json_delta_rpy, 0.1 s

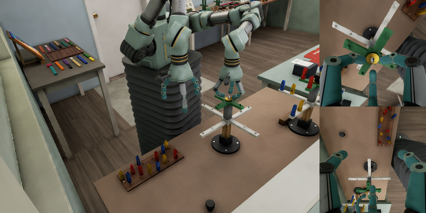R 370 -300 363, 0 0 -100, -71 71 0, 129, tips 0 -72 147, 63 36 146, -63 36 146. L 452 -70 280, 0 0 -100, -71 -71 0, 36, tips 0 27 132, 23 -12 132, -21 -12 132. Base. Camera 833 -885 829, -59 59 -55, 75 65 -10

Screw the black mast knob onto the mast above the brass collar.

{"right": {"position": {"x": -0.1, "y": -0.3, "z": 0.0}}, "left": {"position": {"x": -7.5, "y": 18.0, "z": 11.2}, "grip": 0.26, "index": {"index_x": -0.9, "index_y": -0.6, "index_z": 0.1}}}
